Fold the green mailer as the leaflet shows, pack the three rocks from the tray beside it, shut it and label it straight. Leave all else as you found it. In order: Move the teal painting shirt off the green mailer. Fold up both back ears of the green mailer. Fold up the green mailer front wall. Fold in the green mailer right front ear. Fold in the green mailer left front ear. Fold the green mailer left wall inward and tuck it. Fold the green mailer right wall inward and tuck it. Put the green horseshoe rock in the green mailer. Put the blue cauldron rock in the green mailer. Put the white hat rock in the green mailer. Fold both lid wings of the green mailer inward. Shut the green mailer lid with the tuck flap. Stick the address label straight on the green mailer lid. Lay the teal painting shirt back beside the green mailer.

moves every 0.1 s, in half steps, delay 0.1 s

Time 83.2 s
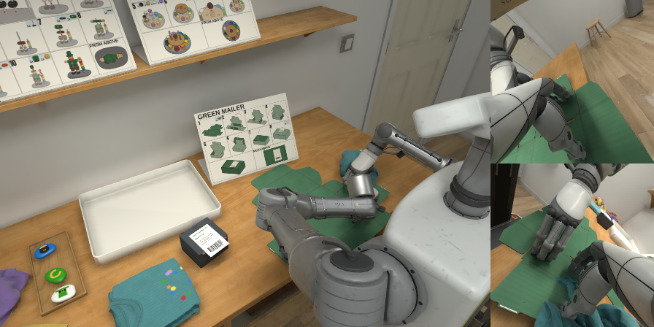C538 R607731507496600506419501441060t512507632i525584636m506584635r489584631e681685454 L606735474496600506433502426104t509507633i525388635m508385634r489387631e517664409

Rt501507501 Lm504512504
Rt501507501
Rt501506501 L499534489
R500484500t501505500 Lm503513503
R499446502496498499500t501504500
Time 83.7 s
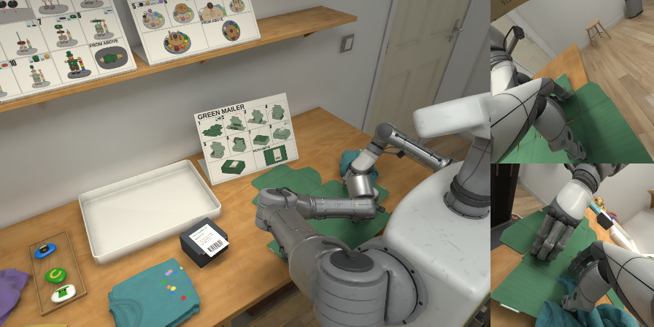C538 R607731506496600506419500441051t513516634i525584636m506584635r489584631e681685454 L606735474496600507433502426104t509507633i525387635m508385635r489387631e517664409

R509414507493498496500 Lm503513503
R524408517490500497500t500499500e505458535 Lm503514503
R546424528490500499500t500499500e509462526 L497522489
R570456541489500503500e514466516 L495490488e498470514
R586484547490500507500e527450514 L480468488493500504500m503515503
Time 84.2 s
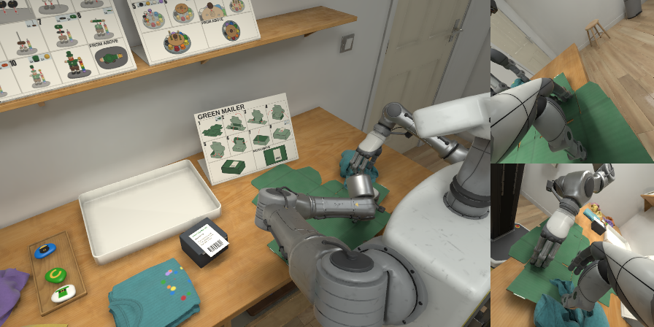C538 R614712511498600499419498441049t513518634i525584636m506584635r489584631e684677460 L606735474496600506432502427104t509506633i525387635m507385635r489387631e517663409

R592496549491500508500e525448513 L451468488495496505500t500502500
R591502545493500509500e516454515 L428480484497494503500t499504500m499494499
R591514538493500510500e508460517 L416490482498492501500m498491498
R587532529490502514500e498476514 L419502485498492499500m497490498
R582556511487500515500e490490514 L430518488500492500500m498494498
